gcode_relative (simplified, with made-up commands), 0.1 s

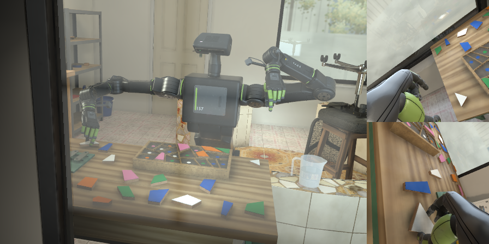R 425 -484 21, 19 -17 -97, 68 73 1, 22, tips 15 20 124, 15 70 125, 7 44 71, -9 40 63, -21 39 57. L 323 282 245, 0 1 -100, -98 -21 0, 39, tips 15 -10 124, 14 -84 125, 6 -44 74, -10 -40 66, -22 -39 59. Base. Camera 1759 273 559, -93 -23 -28, -25 97 5

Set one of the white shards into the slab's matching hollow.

T1 G91 G1 X3.4 Y15.0 Z11.4 A-0.2 B0.1 C6.1 S6.9
T2 G91 G1 X-0.4 Y-0.2 Z0.2 A0.0 B0.0 C0.0 S39.2
